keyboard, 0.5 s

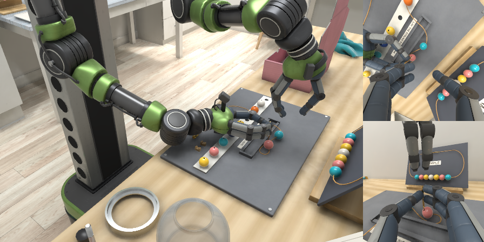R 216 457 606, 96 0 -28, -28 0 -96, 0, tips 0 -8 144, 12 7 146, -12 6 147. L 269 398 598, 0 100 0, 100 0 -7, 34, tips 0 26 145, 12 -25 146, -12 -25 147. Base. Camera 523, 0 59 81, 100 0 0

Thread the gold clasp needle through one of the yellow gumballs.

R> a13 r59 s7 e1 L> d48 r4 w52 e6
